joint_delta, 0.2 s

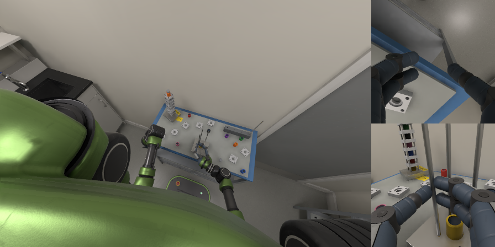R joints -21 -22 85 106 -61 -31, 387 38 112, 79 61 -1, 61 -79 0, 1, tips 0 -9 146, 12 9 147, -12 10 146. L joints 14 -21 114 -39 -103 -80, 283 339 58, 0 0 -100, -50 87 0, 35, tips 0 27 145, 12 -25 147, -12 -25 147. Torso joints 772. Base. Camera 93 23 910, 46 17 -87, 34 -94 0

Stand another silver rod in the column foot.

R500500500500500500499t500499500i500499500m500499500 L500500500500500500501t500500500i500500501m500500501 B500500500
